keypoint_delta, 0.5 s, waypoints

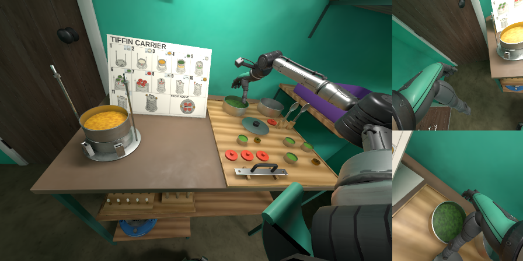R 253 296 637, 0 100 -1, -10 1 100, 96, tips 15 -32 111, 21 125 111, 4 126 112, -12 126 108, -29 121 89. L -398 146 59, 0 100 0, 56 0 -83, 96, tips 15 12 123, 21 -106 124, 4 -106 125, -13 -107 122, -28 -104 102. Base. Head -35 29. Camera 393, 10 66 75, 99 -15 0

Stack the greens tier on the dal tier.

R501536500t500506504i500495504m500495504r500495505l501494506 L500500500 B500500500 E501500
